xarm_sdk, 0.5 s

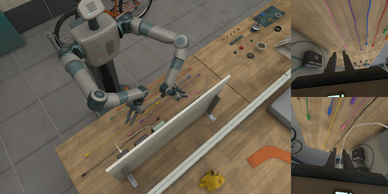R 591 -152 1006, 22 -68 -70, 95 32 -1, 26. L 656 351 956, 22 67 -71, -95 31 0, 26. Base. Camera 1098 -351 2341, -39 28 -88, 62 79 -3
right.set_servo_cartesian([590.5, -151.9, 1006.0, -178.9, 45.3, 109.7])
right.set_gripper_position(170)
left.set_servo_cartesian([656.1, 351.4, 956.0, 179.6, 44.7, -108.6])
left.set_gripper_position(170)
base.move(0.0, 0.0, 0.0)

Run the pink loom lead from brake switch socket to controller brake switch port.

right.set_servo_cartesian([585.0, -116.5, 900.7, -179.3, 44.9, 91.3])
left.set_servo_cartesian([652.5, 472.6, 901.5, 179.7, 44.9, -90.4])
